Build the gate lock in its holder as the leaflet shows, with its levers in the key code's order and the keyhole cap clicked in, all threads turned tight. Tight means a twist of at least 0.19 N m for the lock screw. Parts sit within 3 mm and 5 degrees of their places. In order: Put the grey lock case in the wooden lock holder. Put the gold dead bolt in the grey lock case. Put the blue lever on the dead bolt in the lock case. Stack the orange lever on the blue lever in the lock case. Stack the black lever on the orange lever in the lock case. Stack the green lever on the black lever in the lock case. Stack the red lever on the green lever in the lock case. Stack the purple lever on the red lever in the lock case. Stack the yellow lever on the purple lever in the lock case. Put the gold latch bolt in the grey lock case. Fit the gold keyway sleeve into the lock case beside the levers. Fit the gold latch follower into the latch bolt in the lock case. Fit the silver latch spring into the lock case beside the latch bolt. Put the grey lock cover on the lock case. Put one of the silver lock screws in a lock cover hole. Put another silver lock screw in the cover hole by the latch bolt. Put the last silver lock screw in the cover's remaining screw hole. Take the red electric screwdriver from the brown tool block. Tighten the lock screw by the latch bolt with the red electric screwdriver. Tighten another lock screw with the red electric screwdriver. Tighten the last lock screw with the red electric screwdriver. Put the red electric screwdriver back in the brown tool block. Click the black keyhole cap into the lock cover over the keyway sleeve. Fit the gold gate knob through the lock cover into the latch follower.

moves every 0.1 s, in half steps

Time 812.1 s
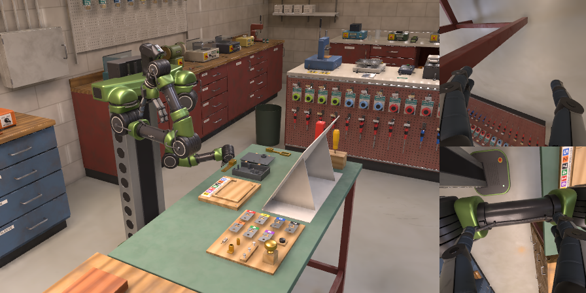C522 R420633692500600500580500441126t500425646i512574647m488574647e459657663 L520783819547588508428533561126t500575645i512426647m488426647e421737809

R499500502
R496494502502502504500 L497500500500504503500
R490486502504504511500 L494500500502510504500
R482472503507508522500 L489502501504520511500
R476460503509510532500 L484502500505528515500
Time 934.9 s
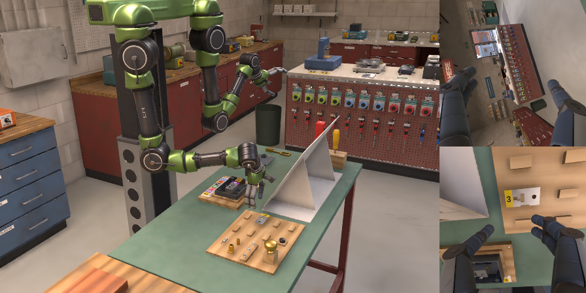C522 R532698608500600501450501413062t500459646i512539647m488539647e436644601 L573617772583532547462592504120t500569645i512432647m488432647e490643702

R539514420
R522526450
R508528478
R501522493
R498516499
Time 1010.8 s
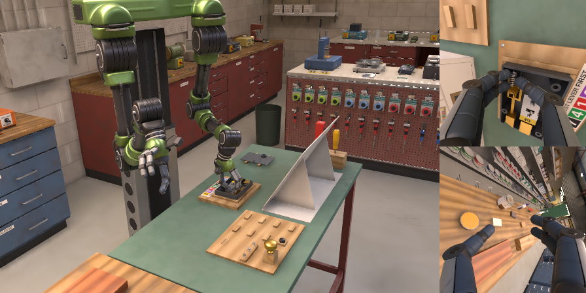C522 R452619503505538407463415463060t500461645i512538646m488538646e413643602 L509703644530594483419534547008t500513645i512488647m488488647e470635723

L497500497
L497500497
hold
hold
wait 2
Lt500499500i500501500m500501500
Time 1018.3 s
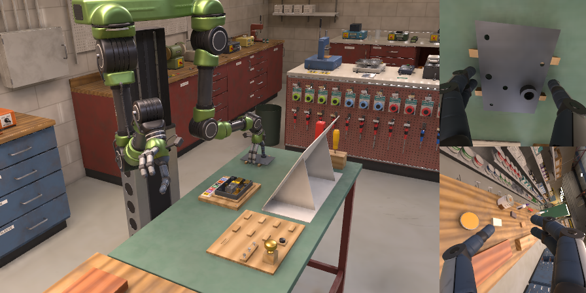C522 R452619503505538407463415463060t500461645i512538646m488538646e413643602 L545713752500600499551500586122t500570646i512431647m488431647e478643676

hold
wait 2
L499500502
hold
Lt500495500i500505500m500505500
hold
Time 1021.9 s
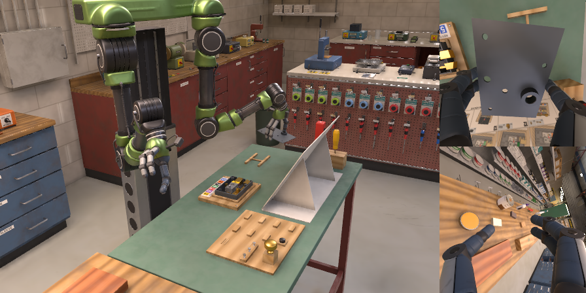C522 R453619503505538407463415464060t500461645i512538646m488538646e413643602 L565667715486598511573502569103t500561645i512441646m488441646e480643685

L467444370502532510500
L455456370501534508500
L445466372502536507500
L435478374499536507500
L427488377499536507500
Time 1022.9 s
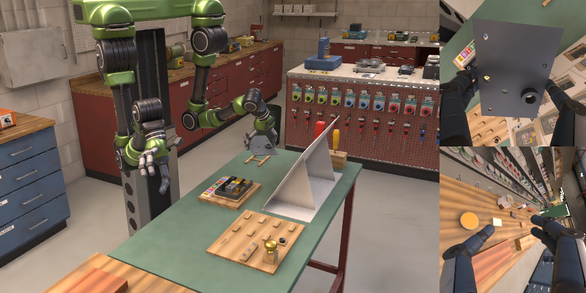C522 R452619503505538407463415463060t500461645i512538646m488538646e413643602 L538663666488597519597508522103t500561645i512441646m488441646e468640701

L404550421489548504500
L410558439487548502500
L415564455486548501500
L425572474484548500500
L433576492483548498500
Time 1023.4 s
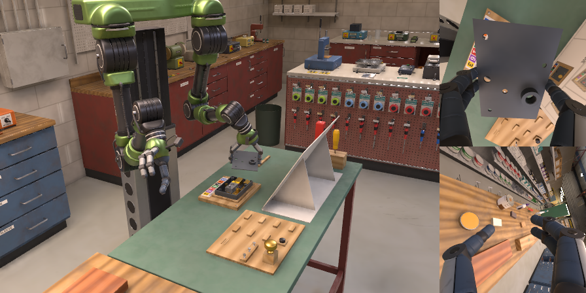C522 R452619503505538407463415463060t500461645i512538646m488538646e413643602 L522675654494599515599508488103t500561645i512441646m488441646e467635721

L442580508481546497500
L449584522481546497500
L452586530480546496500
L457588534480544496500
L465582528483534498500
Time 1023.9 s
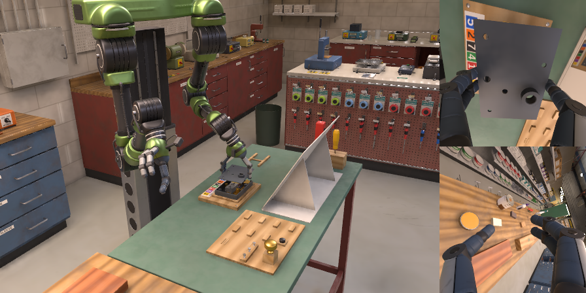C522 R452619503505538407463415463060t500461645i512538646m488538646e413643602 L512693658500600504590502457103t500561645i512441646m488441646e465623741

L474572520487524499500
L485552511
L493534505
L497520503
L499512502
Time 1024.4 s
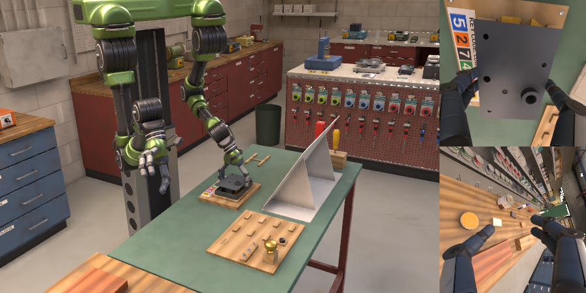C522 R452619503505538407463415463060t500461645i512538646m488538646e413643602 L510702660500600500587500450103t500561645i512441646m488441646e462619744

hold
Lm500513502
hold
hold
hold
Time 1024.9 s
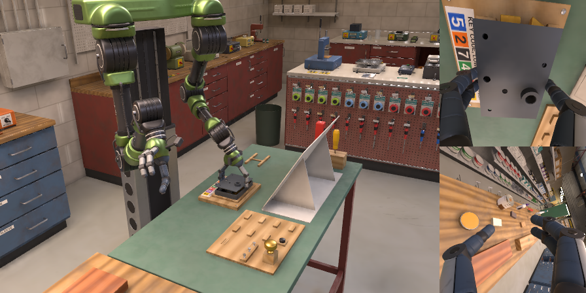C522 R452619503505538407463415463060t500461645i512538646m488538646e413643602 L510703660500600500587500450103t500561645i512441646m488441647e462620744

hold
L499498502
hold
hold
L497498500503500497500
L498500499505500494500
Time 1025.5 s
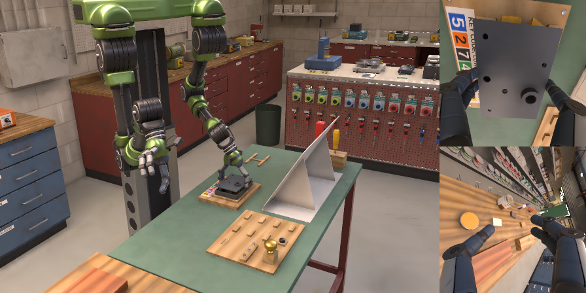C522 R452619503505538407463415463060t500461645i512538646m488538646e413643602 L510703660500600501587500450103t500561645i512441646m488441647e462620744

L498500499507500492500
L500500497505500494500
L498498499504500495500
hold
hold
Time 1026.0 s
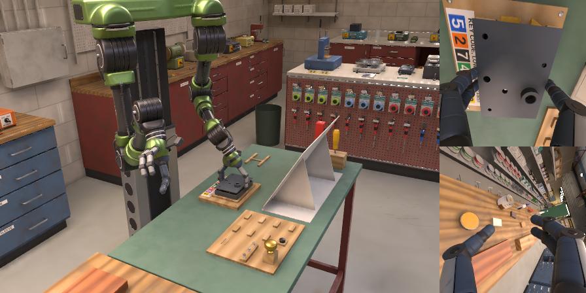C522 R452619503505538407463415463060t500461645i512538646m488538646e413643602 L510703660504600504586499450103t500561645i512441646m488441647e471621746

hold
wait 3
L499502502497500500500
L499506502
L499510502
L500514500
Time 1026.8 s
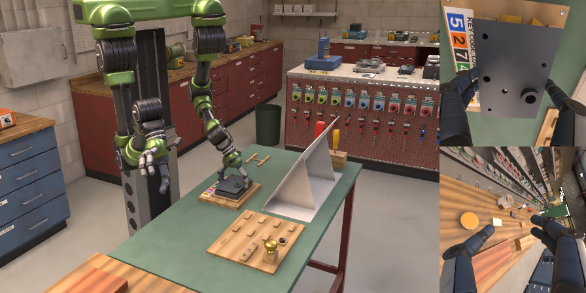C522 R452619503505538407463415463060t500461645i512538646m488538646e413643602 L510704660504600503586498450103t500561645i512441646m488441647e471621746

hold
hold
hold
hold
hold
L499510502t500491501i500508501m500507501
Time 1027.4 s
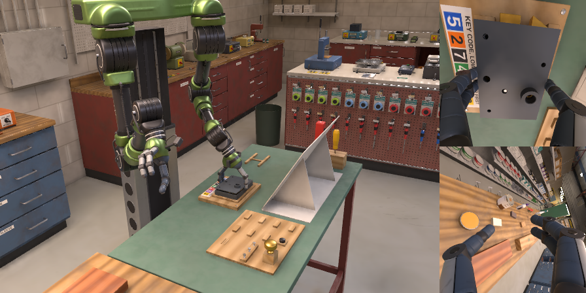C522 R452619503505538407463415463060t500461645i512538646m488538646e413643602 L510705660504600502586497450104t500561645i512440646m488440647e471621746

Lt500501500i500501500m500501500
Lt500501500i500499500m500499500
Lt500502500i500497500m500497500
Lt500502500i500496500m500496500
Lt500505500i500494500m500494500
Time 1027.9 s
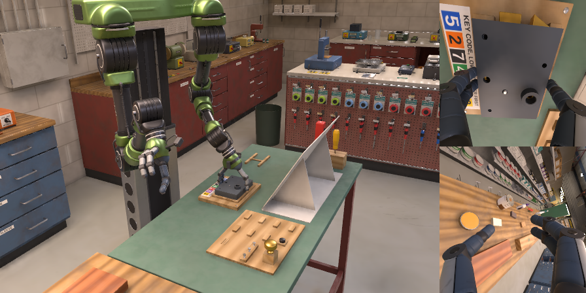C522 R452619503505538407463415463060t500461645i512538646m488538646e413643602 L510706660504600503586498450112t500565645i512436646m488436647e471621745

Lm500496500
Lt500502500
hold
Lt500499501i500501501
L500490500
L500472500
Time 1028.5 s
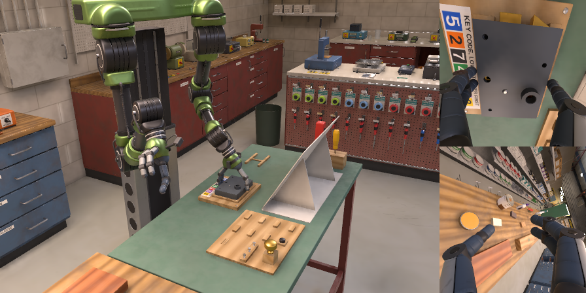C522 R452619503505538407463415463060t500461645i512538646m488538646e413643601 L510705660504600503586498450118t500568646i512433647m488433646e471621745

L500456500
L499450502
L499458502
L497472500
hold
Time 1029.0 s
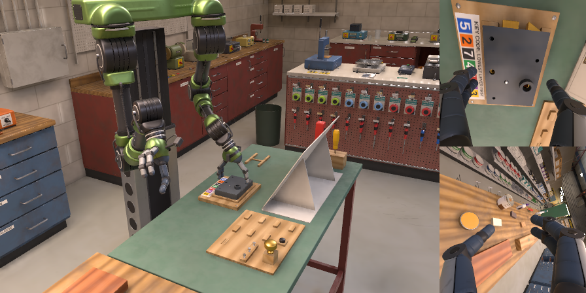C522 R452619503505537407463415464060t500461645i512538646m488538646e413643602 L510698660504600503586498450118t500568646i512433647m488433646e470619747

L500496500
hold
L500500500
L498498499t500497500i500504500m500505500
L500496484500496500500t500489500i500511500m500512500
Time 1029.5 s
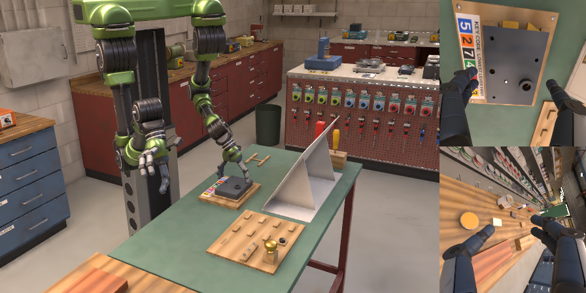C522 R452619503505538407463415463060t500461645i512538646m488538646e413643602 L510697660504600503587498450113t500566646i512436647m488436647e470619747

L505492464500494500500t500489500i500511500m500512500
L510484434500490503500t500490500i500511500m500512500
L517478408499488504500t500490500i500511500m500512500
L520474387499486504500t500489500i500511500m500512500
L519474375497486503500t500490500i500511500m500512500
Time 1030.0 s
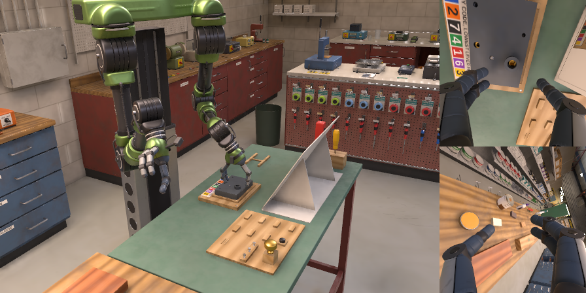C522 R452619503505538407463415463060t500461645i512538646m488538646e413643602 L512694646502600502590499456081t500550646i512451647m488453646e475628736

L517478369497484503500t500490500i500511500m500512500
L517482366499486502500t500489500i500512500m500512500
L517488366499486502500t500489500i500512500m500512500
L517492366499486502500t500488500i500512500m500512500
L515500367499486502500t500487500i500512500m500512500
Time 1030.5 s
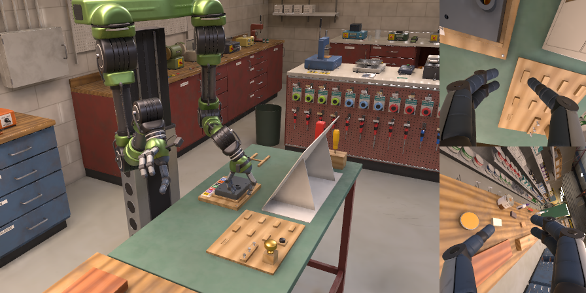C522 R452619503505538407463415463060t500461645i512538646m488538646e413643601 L516691616500600501594500466044t500532646i512470647m488472647e483641709

L514504366499486502500t500487500i500513500m500512500
L513508367499486502500t500493499i500505500m500503500
L513510367499484502500t500495498i500504499m500504499
L514514369498482499500t500496500i500504500m500503500
L515514367498478499500t500497499i500503499m500502499
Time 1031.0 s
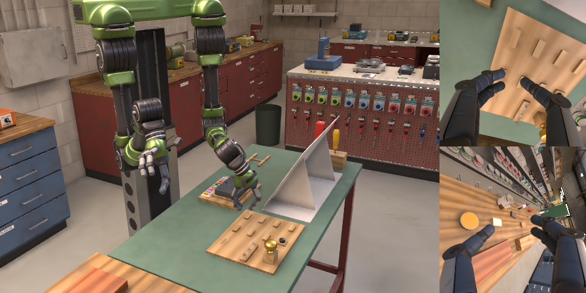C522 R452619503505538407463415463060t500461645i512538646m488538646e413643602 L520694589499600501597501477023t500521645i512480647m488481646e488644680

L517514369498476499500t500495499i500504499m500503499
L520512368498474499500t500498500i500502500m500502500
L521510372498472499500t500499500i500501500m500501500
L521510382498472499500t500497499i500503499m500503500
L514520414498478499500t500501500i500501500m500499500
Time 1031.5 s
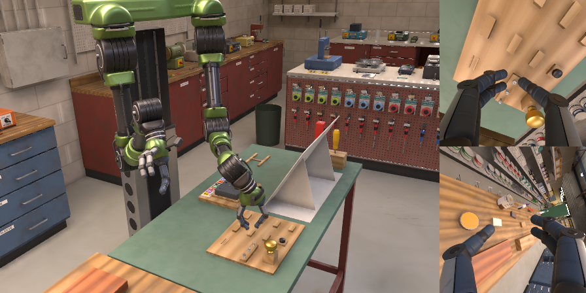C522 R452619503505538407463415463060t500461645i512538646m488538646e413643602 L523697565500600501600500494018t500518644i512483646m488483646e493637651

L509530450t500498500i500502500m500501500
L503530481t500501501i500499501m500499501
L501522496497498500500t500497500i500502500m500503500
L500514503t500502501i500499501m500499501
L500510503t500501500m500500501
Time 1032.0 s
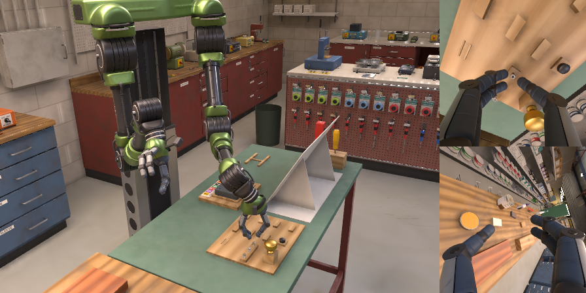C522 R452619503505538407463415463060t500461645i512538646m488538646e413643602 L524702558500600500600500500016t500517645i512484647m488484646e494633642

Li500499500m500499500
Lt500501500
hold
L500500503
hold
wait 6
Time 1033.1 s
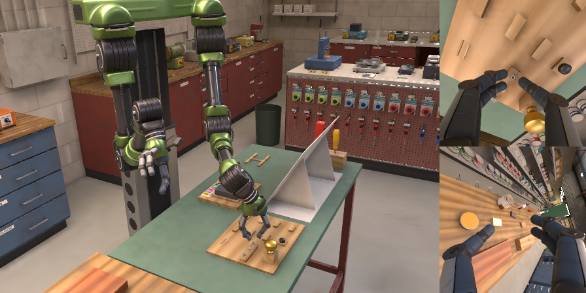C522 R452619503505538407463415463060t500461645i512538646m488538646e413643602 L524703558500600500600500500018t500518645i512483646m488483646e494633642

L500510503
L502522504
L500532506
L500532503498500499500
L500524503
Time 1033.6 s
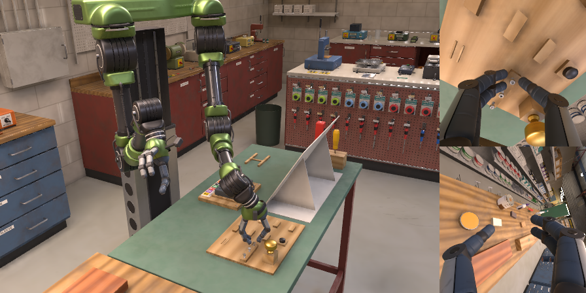C522 R452619503505538407463415463060t500461645i512538646m488538646e413643602 L525708558500600500600500500018t500518645i512483646m488483646e494632642

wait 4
Lt500499500m500501500
hold
hold
Lt500499500m500501500
Lm500501500
Lt500499500
Lm500501500
Lt500499500m500501500
Lm500501500
Lt500499500m500501500
Lm500501500
Lt500499500m500501500
Lm500501500
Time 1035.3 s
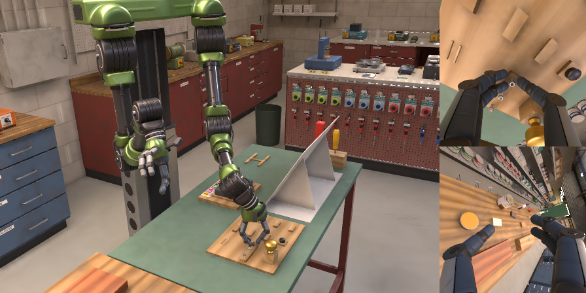C522 R452619503505538407463415463060t500461645i512538646m488538646e413643602 L525709558500600500600500500012t500515645i512483646m488487646e494632641

Lt500499500m500501500
Lm500501500
Lt500499500m500501500
Lm500501500
Lt500499500m500501500
Lm500501500
Lt500499500m500501500
Lm500501500
Lt500499500m500501500
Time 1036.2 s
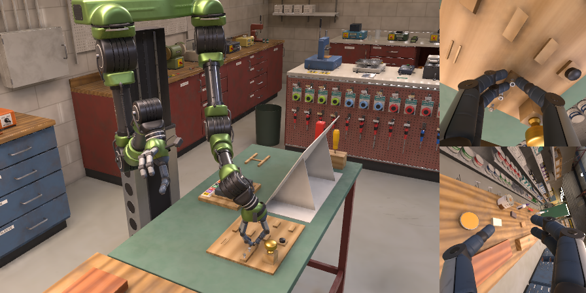C522 R452619503505538407463415463060t500461645i512538646m488538646e413643602 L525709558500600500600500500010t500513645i512483646m488488646e494632641

Lm500501500
Lt500499500
Lm500501500
Lt500499500
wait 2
Lt500499500
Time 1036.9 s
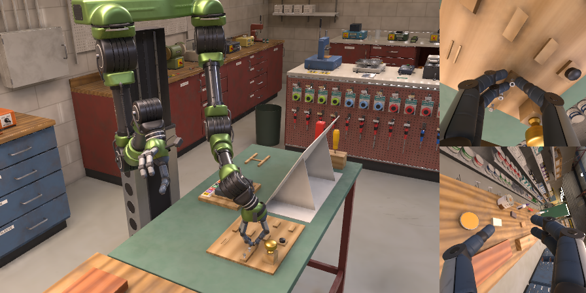C522 R452619503505538407463415463060t500461645i512538646m488538646e413643602 L525709558500600500600500500009t500512645i512483646m488489646e494632641

hold
hold
L500494503
L500488503t500499500
L500482503m500501500
L500476503
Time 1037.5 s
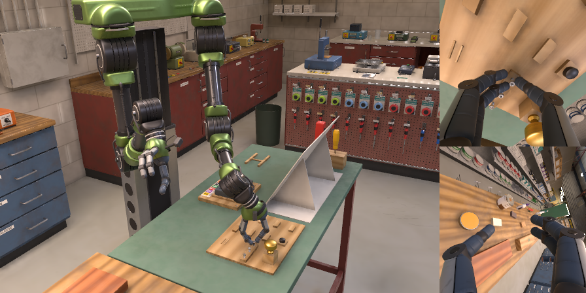C522 R452619503505538407463415463060t500461645i512538646m488538646e413643602 L525707558500600500600500500009t500512645i512483646m488488647e494632642

L500472503
L499468504
L497466513500502500500
L495462527500506500500
L490466560503516500500
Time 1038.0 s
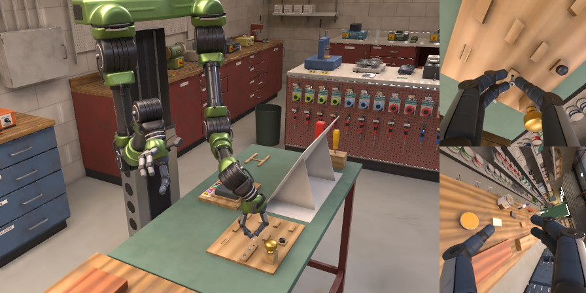C522 R452619502505538407463415463060t500461645i512538646m488538646e413643602 L524701560500600500600500498009t500512645i512483646m488488647e493634645

L484470595503528500500
L477474623504536498500
L474474639504540498500
L470474644503542500500
L467472644503542500500
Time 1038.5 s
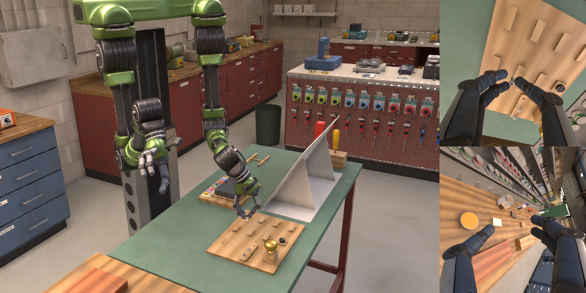C522 R452619503505538407463415463060t500461645i512538646m488538646e413643602 L520696582501600502597499476009t500512645i512483646m488488647e489643671

L463472643501542498500
L458470642501542498500
L454472640500542500500
L450474639500542500500
L448478638499544502500
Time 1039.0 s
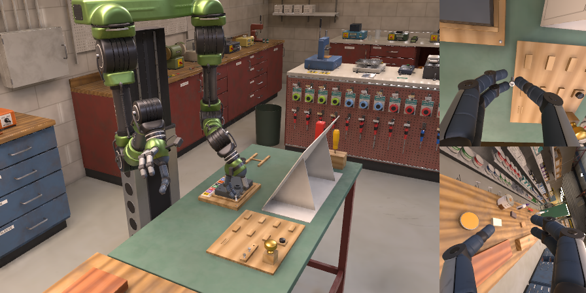C522 R452619503505538407463415463060t500461645i512538646m488538646e413643602 L510690613503600501584499446009t500512645i512483646m488488647e485642704

L448484638499544502500
L445492638499546502500
L447500640499546502500
L448508638500548503500
L455514631499546504500
